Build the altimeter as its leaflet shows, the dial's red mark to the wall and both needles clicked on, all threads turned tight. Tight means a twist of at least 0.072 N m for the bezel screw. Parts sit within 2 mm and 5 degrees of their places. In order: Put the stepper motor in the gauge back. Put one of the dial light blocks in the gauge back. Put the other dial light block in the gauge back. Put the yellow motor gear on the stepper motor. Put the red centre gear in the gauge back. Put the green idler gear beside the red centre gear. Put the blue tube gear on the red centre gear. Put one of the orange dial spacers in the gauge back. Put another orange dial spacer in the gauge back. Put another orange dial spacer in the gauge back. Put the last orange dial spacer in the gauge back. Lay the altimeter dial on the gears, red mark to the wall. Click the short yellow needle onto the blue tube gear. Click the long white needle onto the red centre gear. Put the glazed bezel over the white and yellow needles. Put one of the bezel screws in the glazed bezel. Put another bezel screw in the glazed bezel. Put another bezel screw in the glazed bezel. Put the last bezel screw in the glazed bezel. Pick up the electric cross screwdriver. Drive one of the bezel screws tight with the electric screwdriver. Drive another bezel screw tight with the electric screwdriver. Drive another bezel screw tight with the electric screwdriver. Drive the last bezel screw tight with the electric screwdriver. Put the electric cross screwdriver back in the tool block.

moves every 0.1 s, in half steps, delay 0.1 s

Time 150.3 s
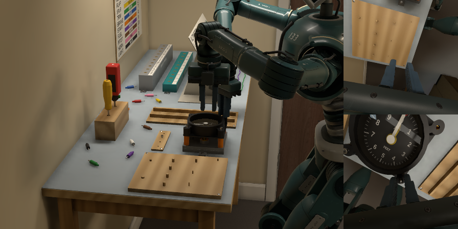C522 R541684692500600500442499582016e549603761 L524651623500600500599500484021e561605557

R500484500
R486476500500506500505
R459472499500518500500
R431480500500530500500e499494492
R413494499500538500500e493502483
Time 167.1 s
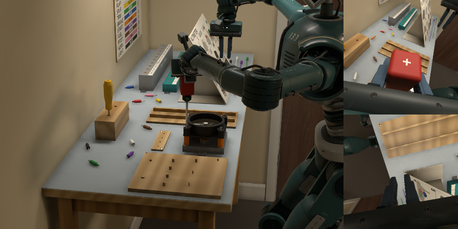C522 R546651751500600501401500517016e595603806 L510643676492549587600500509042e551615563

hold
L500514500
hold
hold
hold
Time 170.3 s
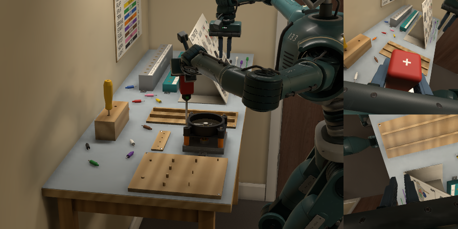C522 R546651751500600501401500517016e595603806 L509640675490549587599500512042e552614562

L574494491500522500500e523506482
L591500486500528500500e530508476
L597500485500528502500e531506480
L589502488498526502500
L572506492498520500500
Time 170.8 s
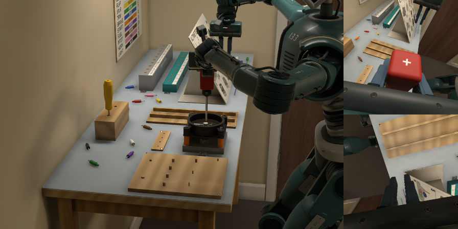C522 R546651751500600501401500517016e595603806 L529637673505549587600501493042e559615557

L542514495500512500500
L516518497
hold
hold
L500500500
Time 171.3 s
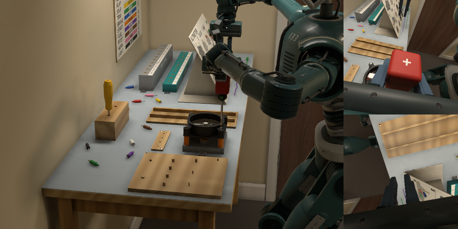C522 R546651751500600501401500517016e595603806 L539640671514550586599501484042e562617555

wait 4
L500500500
L500504502
hold
hold
hold
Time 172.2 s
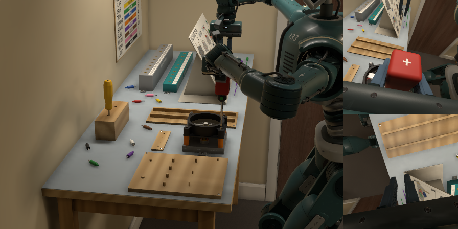C522 R546651751500600501401500517016e595603806 L539641672514550586599501484042e562617555

L500504498
L500508498
L502506500
hold
L500500500
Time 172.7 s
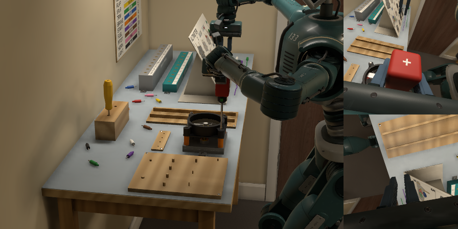C522 R546651751500600501401500517016e595603806 L539642671514550586599501484042e562617555

hold
L500500500
L500506500
L500512500
hold
L500514500
hold
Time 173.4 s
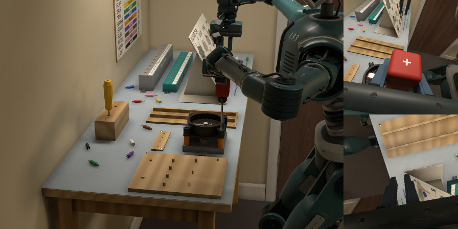C522 R546651751500600501401500517016e595603806 L539642671513550586599501484042e562617555

hold
hold
hold
hold
hold
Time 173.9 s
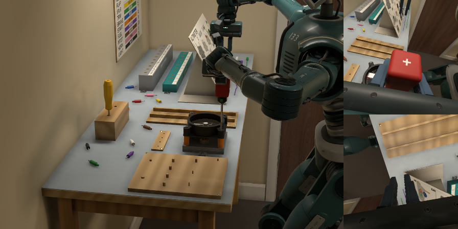C522 R546651751500600501401500517016e595603806 L539642671513550586599501484042e562617555

L500514500
hold
hold
hold
hold
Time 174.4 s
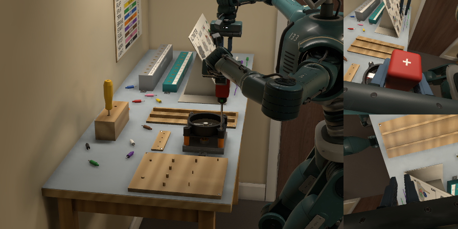C522 R546651751500600501401500517016e595603806 L539643671513549586599501484042e562618555

hold
L500514500
hold
hold
hold
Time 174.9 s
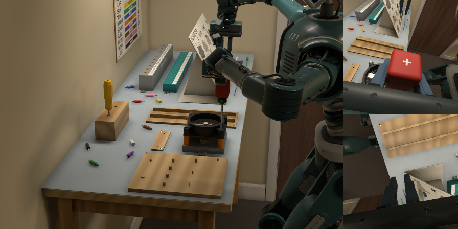C522 R546651751500600501401500517016e595603806 L539643671513549586599501484042e562618555

hold
hold
hold
L500512500
hold
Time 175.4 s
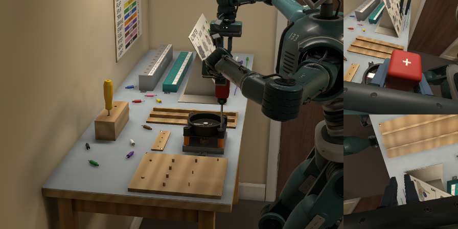C522 R546651751500600501401500517016e595603806 L539643671513549586599501484042e562618555

L500512500
hold
L500512500
hold
L500512500
